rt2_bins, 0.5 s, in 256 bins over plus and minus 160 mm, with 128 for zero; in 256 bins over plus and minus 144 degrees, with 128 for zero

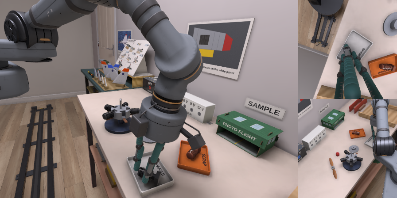R 268 -485 833, -5 17 -98, 68 73 9, 30. Base. Camera 20 -674 1155, 74 57 -36, 63 -77 6

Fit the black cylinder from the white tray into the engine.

0 128 128 139 128 128 128 254 128 128 128
